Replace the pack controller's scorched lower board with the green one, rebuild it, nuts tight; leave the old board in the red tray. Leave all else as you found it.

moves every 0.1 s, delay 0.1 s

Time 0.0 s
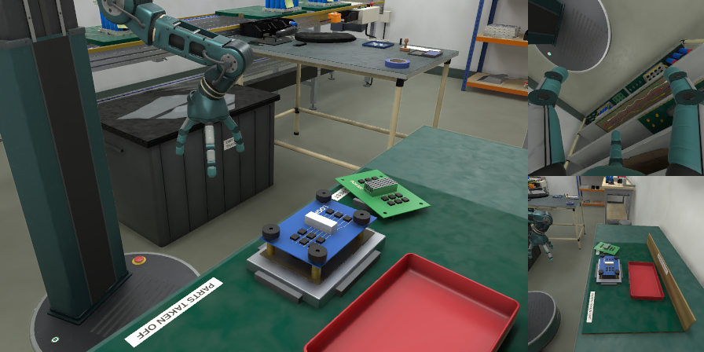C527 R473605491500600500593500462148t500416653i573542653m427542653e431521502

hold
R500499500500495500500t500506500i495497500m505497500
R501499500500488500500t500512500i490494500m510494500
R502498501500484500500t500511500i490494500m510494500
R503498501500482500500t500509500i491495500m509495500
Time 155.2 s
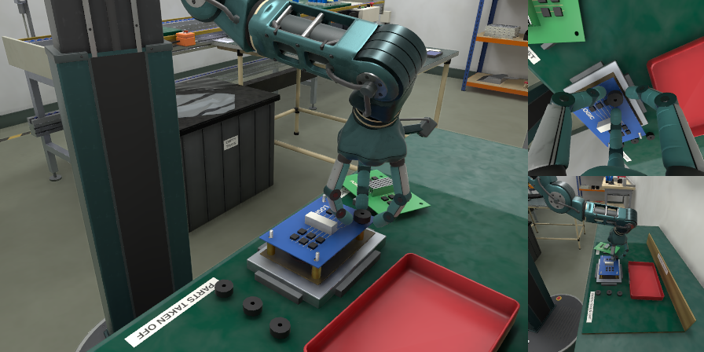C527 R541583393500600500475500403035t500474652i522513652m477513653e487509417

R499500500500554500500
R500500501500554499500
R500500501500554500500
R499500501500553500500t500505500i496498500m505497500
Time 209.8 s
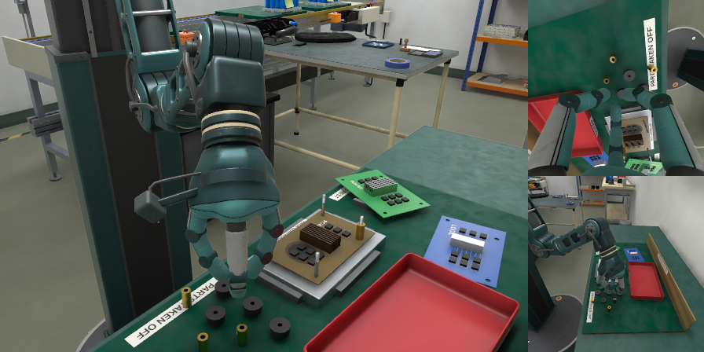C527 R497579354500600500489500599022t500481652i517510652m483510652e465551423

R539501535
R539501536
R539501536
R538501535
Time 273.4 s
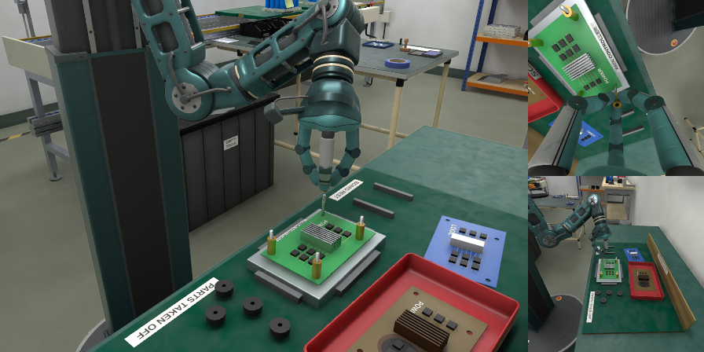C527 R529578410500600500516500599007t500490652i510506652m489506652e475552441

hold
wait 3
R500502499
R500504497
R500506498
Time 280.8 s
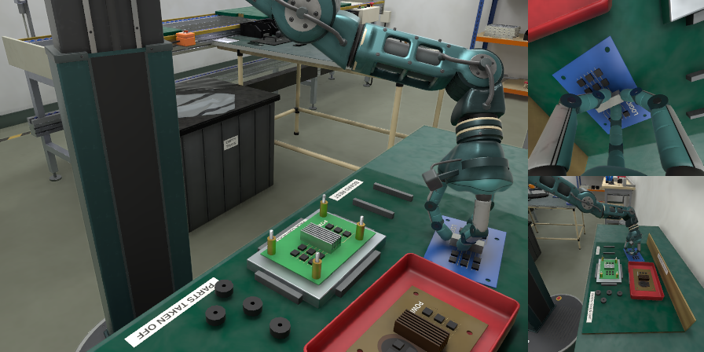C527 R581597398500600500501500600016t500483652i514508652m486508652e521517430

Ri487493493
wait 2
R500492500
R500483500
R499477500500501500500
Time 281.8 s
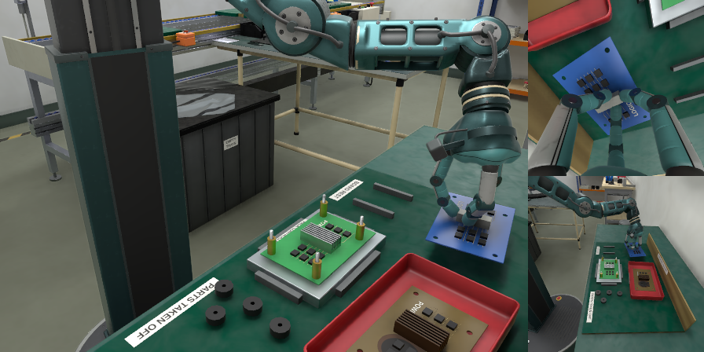C527 R581584398500600500503500600014t500484652i513507652m486508651e517522431

R473484497500502500500i482491489
R461492496500502500500i482491489
R455498495500503500500i482491489
R452501495501503501500i482491490
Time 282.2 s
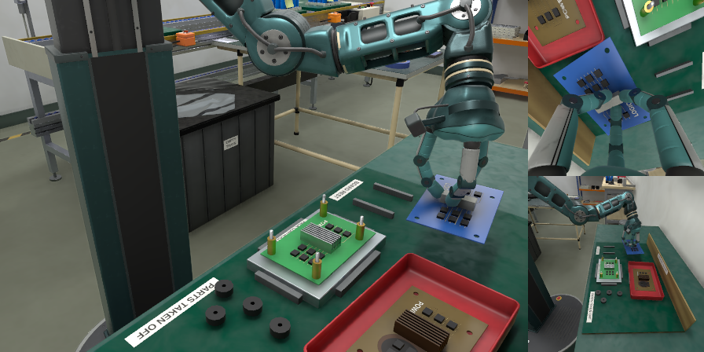C527 R570577397501600500507500600014t500484652i512507652m487508651e509531432

R452501495501502501500i482491490
R452501495500502500500i482491490m516491491
R452501496500503500500i482491489
R453501496500503501500i482491489
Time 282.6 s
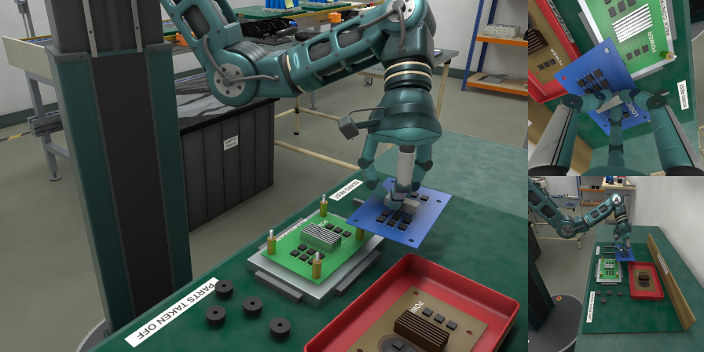C527 R552577395501600501510499599014t500484652i512507652m487508651e492543433

R456501495500502501500i482492489
R462501496500502501500i482492489
R470501497500503500500t500515492i482492489
R479500498500503500500i482492489
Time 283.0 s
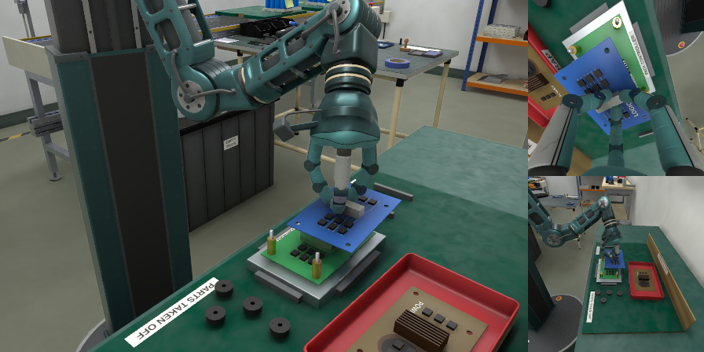C527 R530578393500600500515499599014t500484652i512507652m487508651e479550435

R486500499500502501500i482492489
R493500499i482492489
Ri482492489
R500500500i482492489
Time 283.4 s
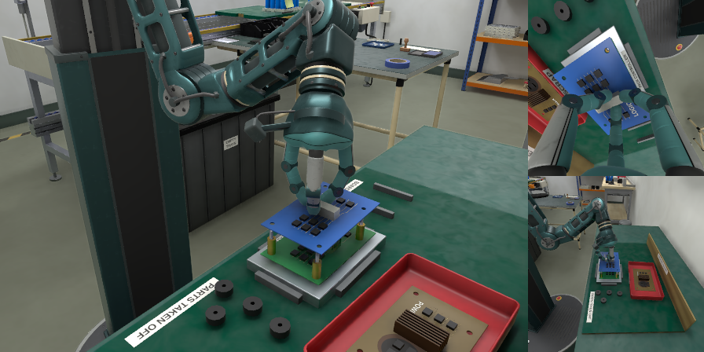C527 R523578393500600501518499598014t500484652i512507652m487508651e474551436

Ri481492489
Ri481493489
Ri481493489
Ri481493489
Rt499515492i481493489
Rt499515492i481493489m515491491
Rt499515492i481493489
Rt499515492i481493489
R500502500t499515492i481493489
R499504500t499515492i481493489
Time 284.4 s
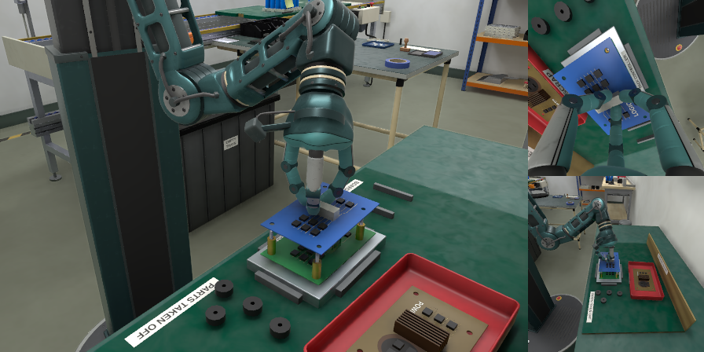C527 R523578393500600500518500598014t500484652i512507652m486508651e474551436

R499505500t499515492i481493489
R499505500t499515492i481494489
R500505501t499515492i481494489
R500505500t499515492i481494489
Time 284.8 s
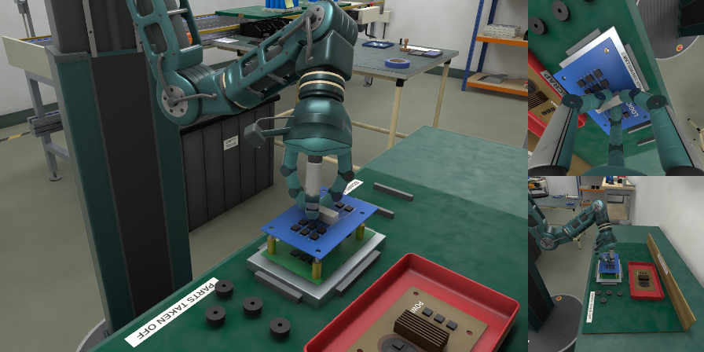C527 R522580393500600501518500598014t500484652i512507652m486508651e473552436

R500504500t499515492i481494489
R500504500t499515492i481494489
Rt499515492i481494489
R500501500t499515492i481494489
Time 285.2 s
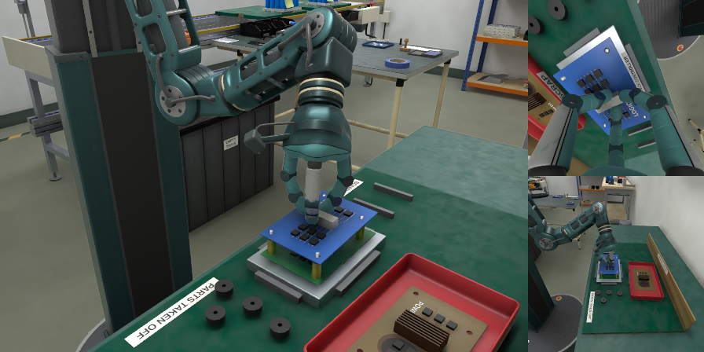C527 R522582393500600500518500598014t500484652i512507651m486508651e472552437

R500500500499501499500t499515492i481494489
Rt499515492i481494489
R500499500500500500500t499515492i481494489
Rt499515492i481494490
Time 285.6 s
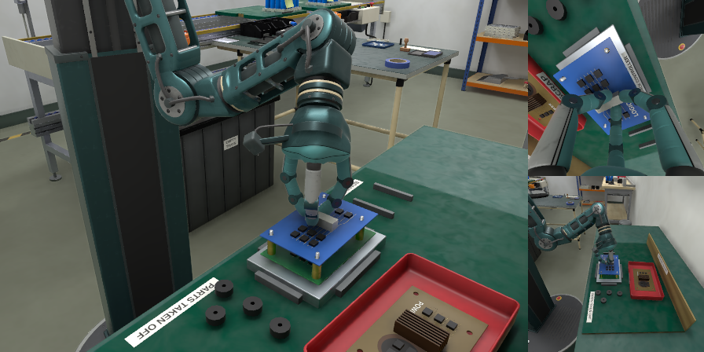C527 R523582393501600500518500598014t500484652i512507651m486508651e472552437

R500500500t499515492i481494490
Rt499515492i481494490
Rt499515492i481494489
Rt499515492i481495489
R500500500t499515492i481495489m516491491
R500502500t499515492i481495490
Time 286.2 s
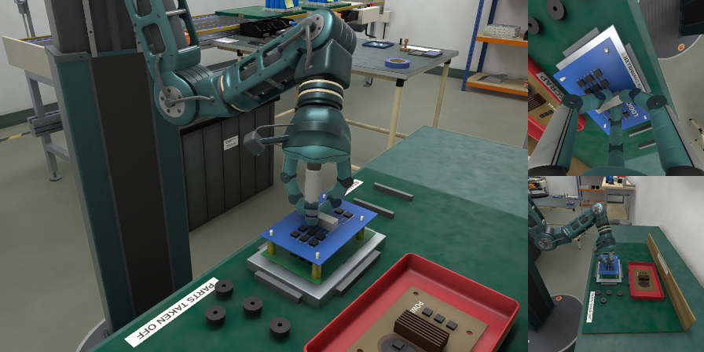C527 R522582393500600500518500598014t500484652i512507651m486508651e472552437

R500504500t499512494i486495493m512493494
R500503500t500504498i495499498m504498498
R500501500t500499500i501500500m499500500
Rt500499500
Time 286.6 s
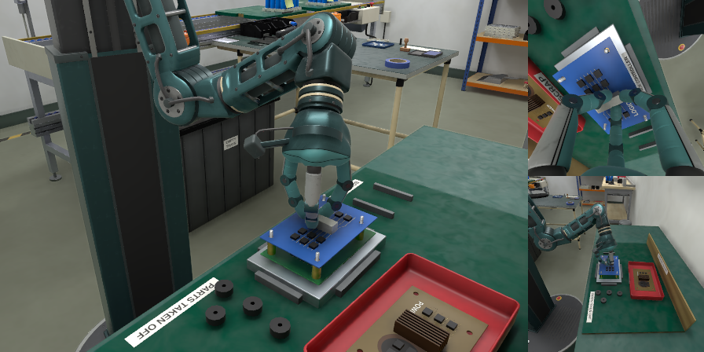C527 R523584393500600500518500598014t500484652i513507652m486508652e471552437

hold
Rt500500499i500500499m500500499
Rt500496499i503502499m497502499
R500500500t500493500i507504500m494504500
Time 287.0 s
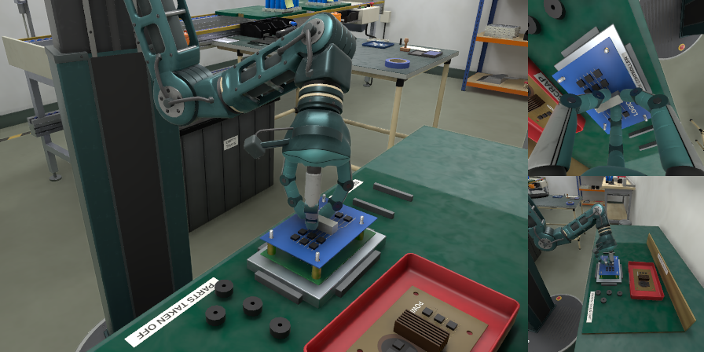C527 R523584393500600500518500598018t500482652i514508652m485509652e471552437

hold
Rt500497501m497502501
Ri502501501
hold
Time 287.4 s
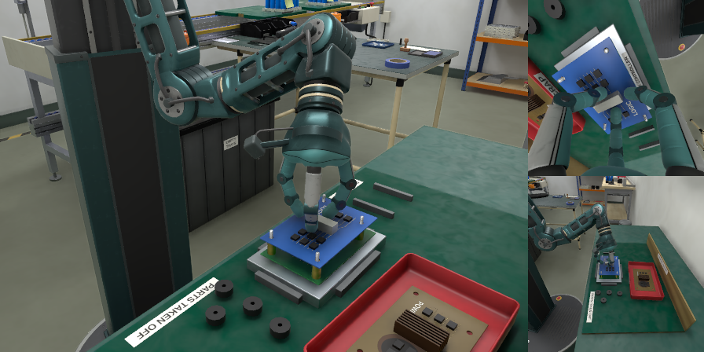C527 R523584393500600500518500598032t500476652i521512652m479512652e471552437

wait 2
R500491500500501500500t500497500i502501500m497501500
R498483498500503500500
R488485487500506500500
R477491475500508500500
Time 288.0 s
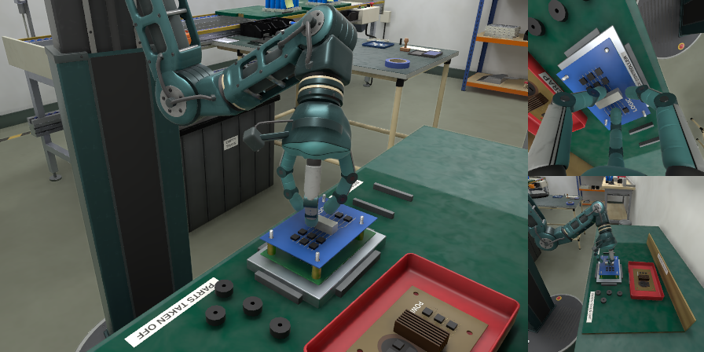C527 R522580392500600500520500598035t500474653i522513653m478513652e473552436

R470496467500509500500
R466499463500510500500
R465500462500510501500
R465500462500510501500
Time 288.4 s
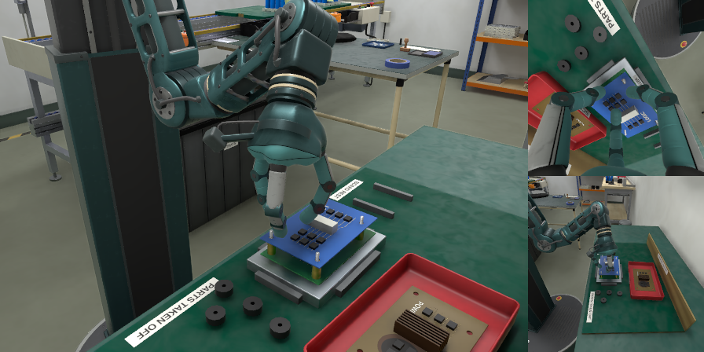C527 R510578379501600500533499594037t500473653i523513653m477513652e470552432

R467500463499510500500
R469501466499510500500
R474509472499510501500
R480519479500510501500
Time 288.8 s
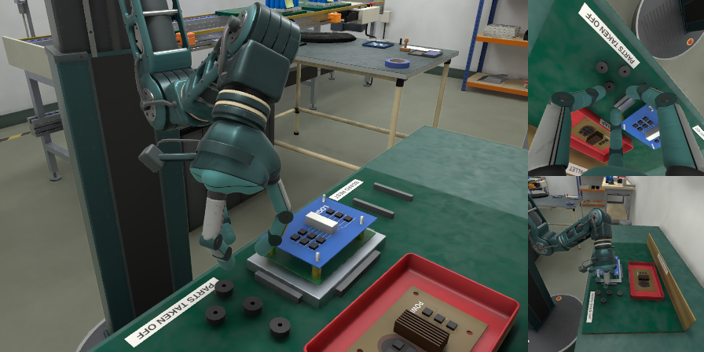C527 R495578363501600500547499588037t500473653i523513653m477514652e468551425

R489527488500510500500
R497529496499509500500
R500524500499509500500
R501516500499509500500
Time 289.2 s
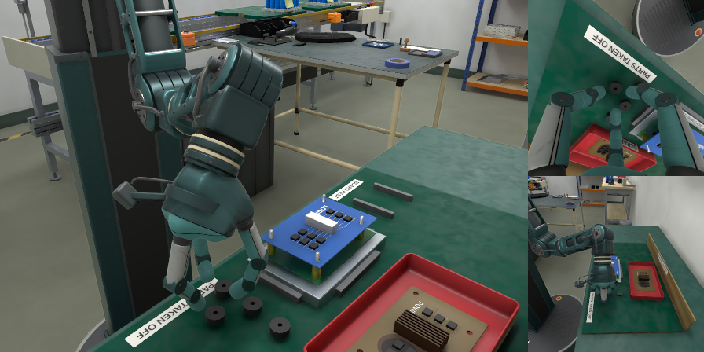C527 R489587357501600501559499581037t500473653i523513653m477514652e466551424

R500508500500506500500
R500502500
hold
hold
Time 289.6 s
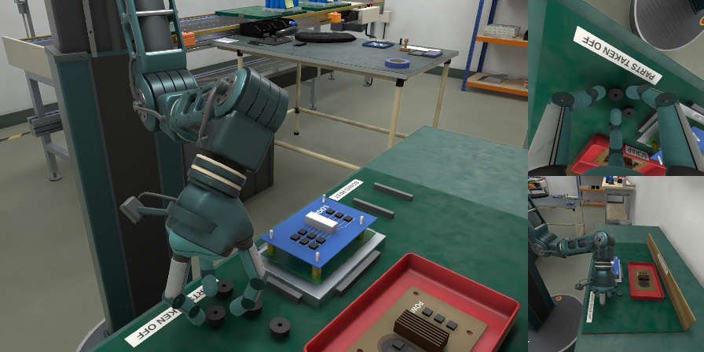C527 R489593357501600500567499574037t500473653i523513653m477514652e466551424

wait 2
R500501500e499495502
Re499490503
Re499487503
Re499486503
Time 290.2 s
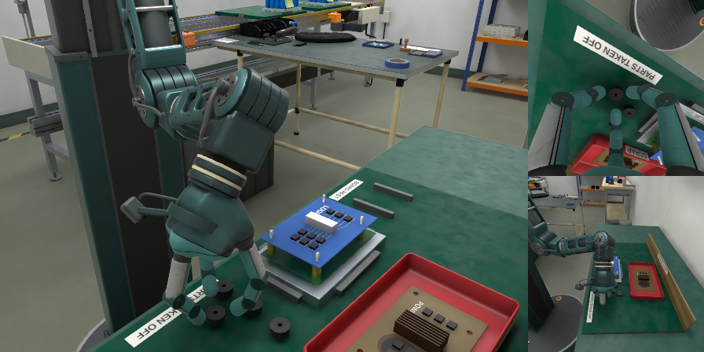C527 R490593357500600500567499575037t500473653i523513653m477514652e466549424

Re499485503
Re499483503
Re499481502
Re499480502
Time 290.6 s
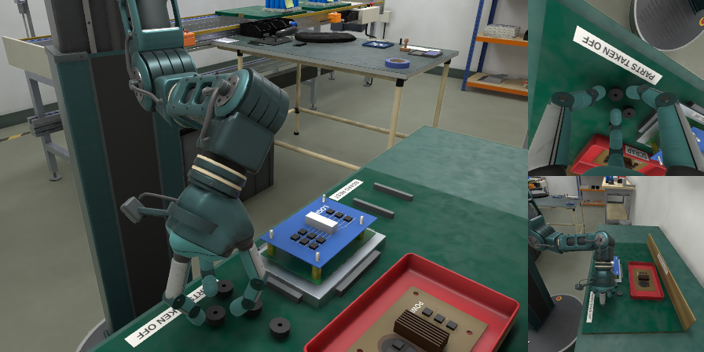C527 R490593357500600501567499575037t500473653i523513653m477514652e465542425

Re500480501
Re500480501
Re501480500
Re501480499
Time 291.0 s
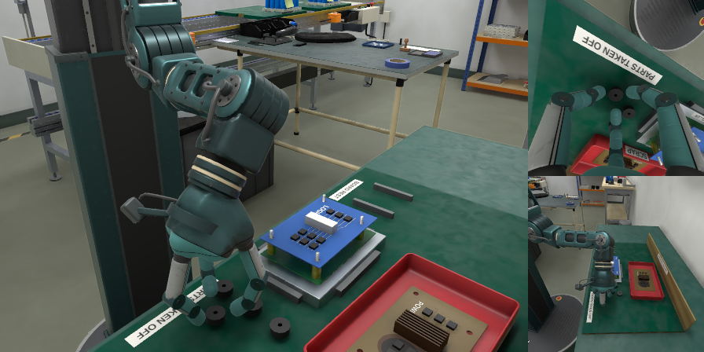C527 R489593357500600501567499574037t500473653i523513653m477514652e465533425

Re501481499
Re501483499
R500499500e501486499
Re501489499
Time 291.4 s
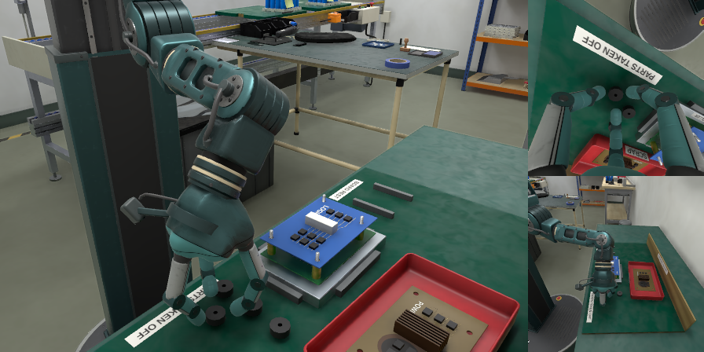C527 R490593357501600501567499575037t500473653i523513653m477514652e466524425

Re501492499
hold
hold
hold
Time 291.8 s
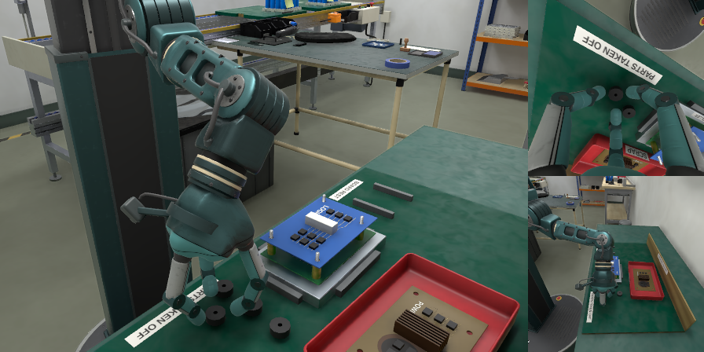C527 R490593357500600500567499574037t500473653i523513653m477514652e466521424

hold
R500504500
R500509500
R500510500
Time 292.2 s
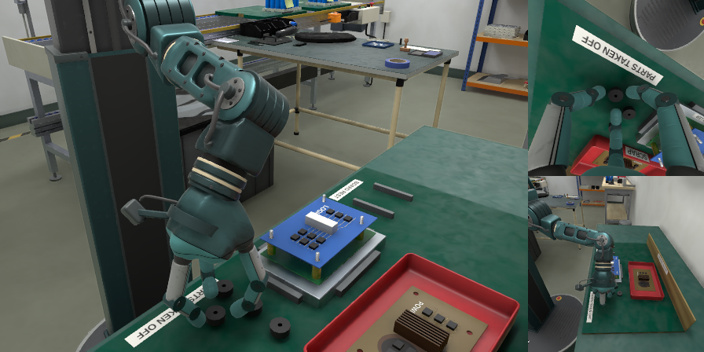C527 R490594357500600500567499575037t500473653i523513653m477514652e466521424

R500508500t500503500i497498500m502499500
R500504499t500505500i495497500m504498500
R500502499t500505500
Rt500505500i495497500m504498500
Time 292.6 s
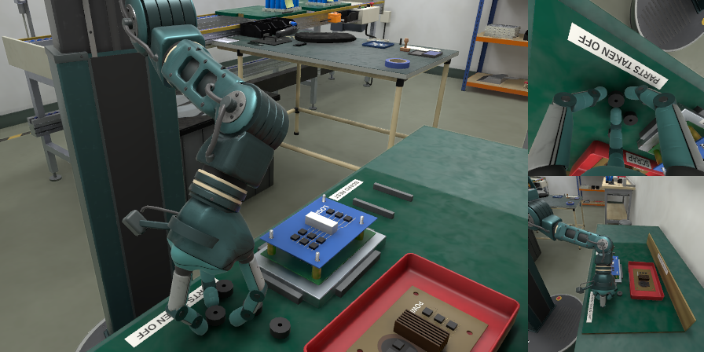C527 R490597357500600500567499575033t500475653i521512653m478513652e467521423

Rt500504500m504498500
Rt500504500m504498500
Rt500504499i495497498m504498499
Rt500507497i490494495m508495496
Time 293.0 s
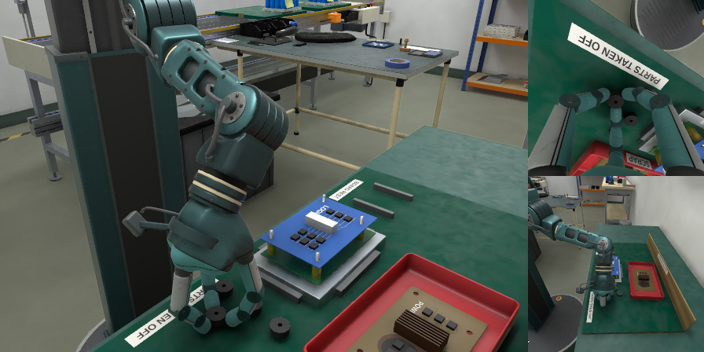C527 R490598357501600500567499575023t500480653i517510653m482510652e467520423

hold
Rt500508496i490494495m509495495
Rm509495496
Rt500509496i488493494m511494495
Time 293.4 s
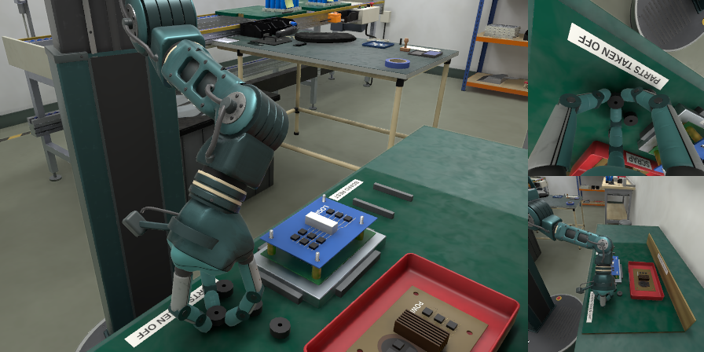C527 R490598357501600500567499575020t500482652i515509652m484509652e467520423

hold
Rt500509496i487493494m512493494
R500499500t500510496m513493494
R500493500500496500500i487493493
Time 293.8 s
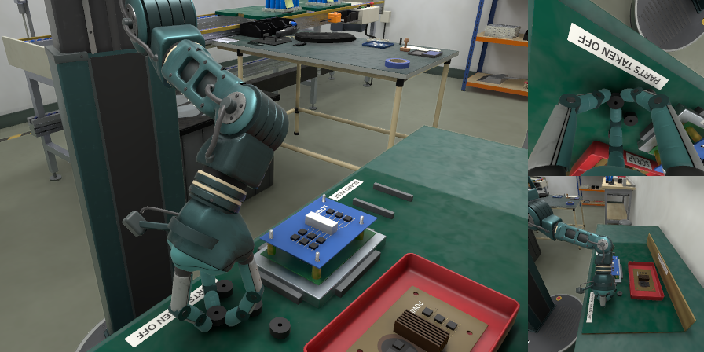C527 R490598357501600500567499575019t500482652i515509652m484509652e467521423

R500486500500491500500i487492493
R500481501500487500500
R499479501499485501500t500509496i488494494m511494494
R500477500499483500500t500508497i489494495m510494495
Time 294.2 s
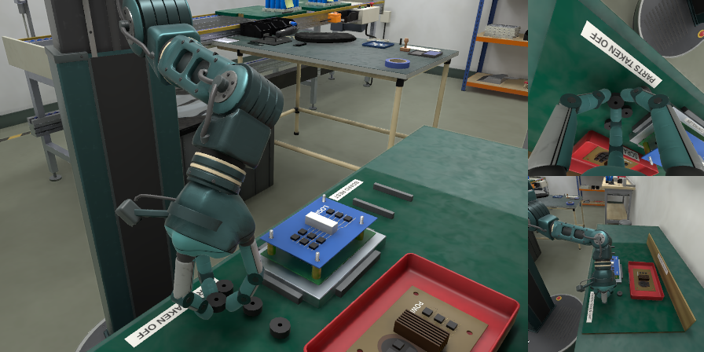C527 R490591357500600500555500584019t500482652i515509652m484509652e465522426

R500477500500483500500t500507497i490495495
R501477500500483500500m509495496
R504478501500483500500i490495495
R512481504501483500500t500507497i491495496m508495496
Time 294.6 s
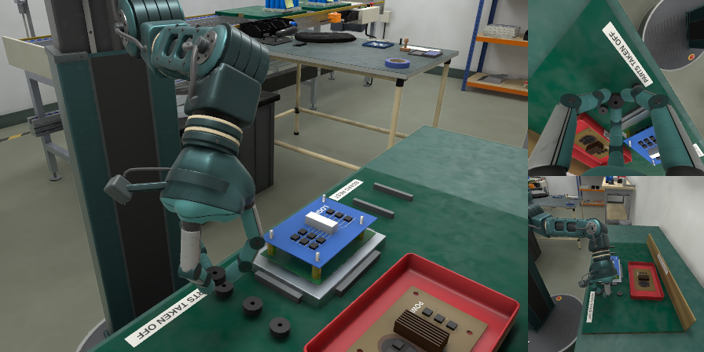C527 R490582357500600499534500594019t500482652i515509652m484509652e461523430

R520487508501483500500t500506497i491496496
R528494511500483500500i492496496m507496496
R532499513500483500500i492496496
R535501513500483500500i491496496m508495496
